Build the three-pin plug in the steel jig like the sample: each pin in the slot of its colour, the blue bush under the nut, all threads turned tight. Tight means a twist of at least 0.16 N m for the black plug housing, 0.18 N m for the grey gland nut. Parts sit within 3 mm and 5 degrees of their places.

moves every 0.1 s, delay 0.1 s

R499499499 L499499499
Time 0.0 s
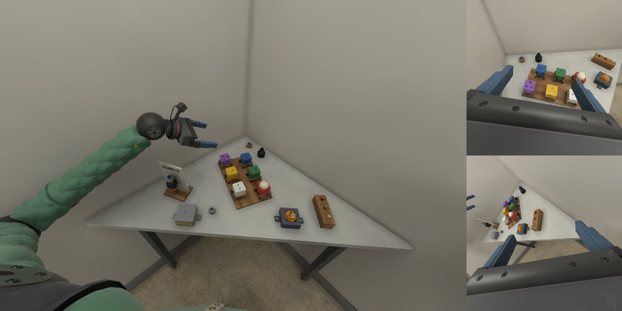C543 R655605295459551575588544519110e631656167 L481600392578547542541513410110e343624304

B496500500
B485500500
B471500500
B458500500
R499496493 B449500500
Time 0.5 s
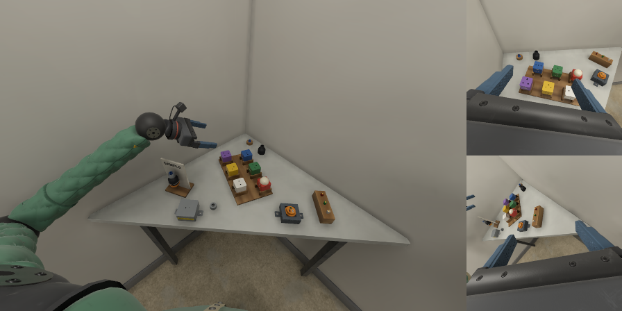C543 R654605293458551575588544519110e629655164 L481601390577547542541513410110e342623300

B444500500
B441500500
B441500500
B447500500
B458500500
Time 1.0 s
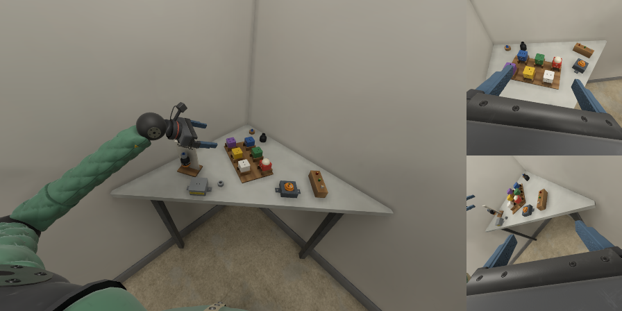C543 R655605296459551575588543519110e631656169 L481600393578547542541513410110e344624305

B468500499
B483500499
hold
hold
L500500501
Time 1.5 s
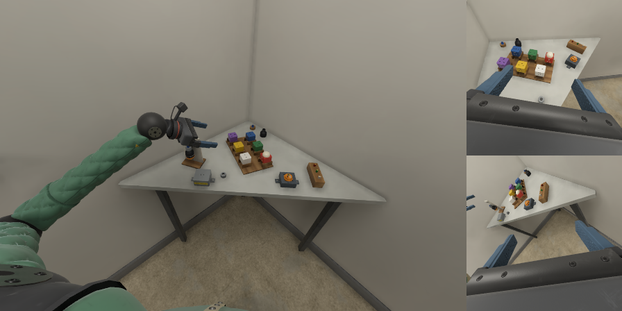C543 R655605296459551575588544519110e631655168 L481601393577547542541513410110e344624305

hold
hold
hold
hold
hold
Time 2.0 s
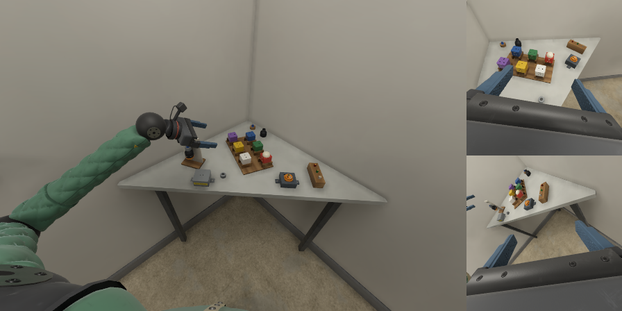C543 R655605295459551575588544519110e631656168 L481600392577547542541513410110e343624304

hold
L500499499500500500460
L504500499500500500460
L511501499500501501460
L522505501499502503460
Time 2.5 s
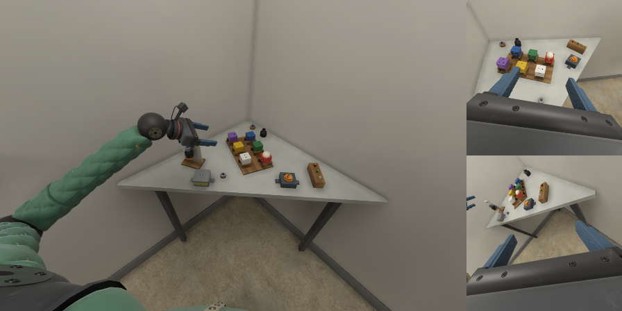C543 R655605295459551575588544519110e631655167 L485601392577548541540513409060e345626306

L532509502498503504460
L544512503498504505479
L552514504498505505500
L557515504498505506500
L560516503498506506500
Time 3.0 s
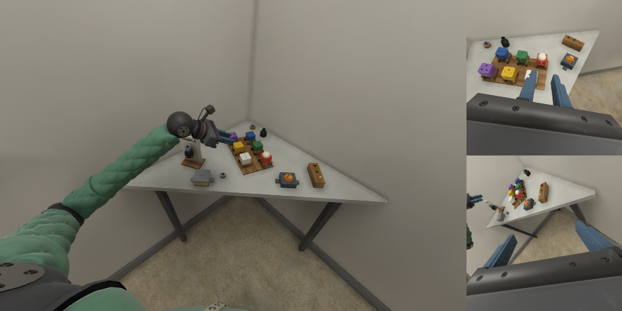C543 R655605295459551575588544519110e631655167 L508609394576556534532513406028e368635324

L560516503498506506500
L560516504497506506500
L559516504497506506500
L560516504497506505500
L559516504497506505500
